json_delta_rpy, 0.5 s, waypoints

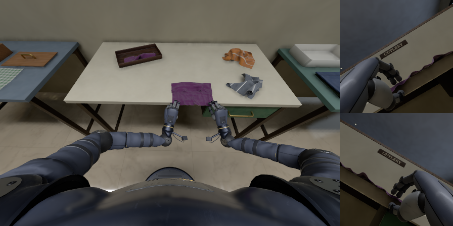R 535 -252 833, 92 23 -31, 30 8 95, 18, tips 16 33 123, 23 65 125, 6 66 125, -10 40 65, -21 39 58. L 540 -45 833, 92 -24 -31, -30 8 -95, 19, tips 16 -31 123, 23 -65 125, 6 -66 124, -10 -40 65, -21 -39 59. Base. Head 0 57. Camera 120 0 1402, 54 0 -84, 0 -100 0

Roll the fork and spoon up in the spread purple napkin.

{"right": {"position": {"x": 1.6, "y": 1.2, "z": 5.7}, "rotation": {"roll": 0.0, "pitch": 0.1, "yaw": 0.0}, "grip": 0.11, "thumb": {"thumb_x": -0.3, "thumb_y": 2.9, "thumb_z": 0.3}, "index": {"index_x": 0.5, "index_y": -4.5, "index_z": -0.1}, "middle": {"middle_x": 0.0, "middle_y": -5.6, "middle_z": -0.5}, "ring": {"ring_x": -0.1, "ring_y": 0.2, "ring_z": 1.1}, "little": {"little_x": -0.4, "little_y": 0.1, "little_z": 0.3}}, "left": {"position": {"x": 1.9, "y": -1.2, "z": 6.0}, "grip": 0.13, "thumb": {"thumb_x": -0.6, "thumb_y": -2.3, "thumb_z": 1.5}, "index": {"index_x": -0.5, "index_y": 4.6, "index_z": -0.4}, "middle": {"middle_x": 0.0, "middle_y": 6.0, "middle_z": 1.0}, "ring": {"ring_x": 0.4, "ring_y": -0.4, "ring_z": 1.1}, "little": {"little_x": 0.2, "little_y": 0.4, "little_z": 0.6}}, "base": {"forward": -0.7, "left": 0.0, "turn_left": 0.0}}
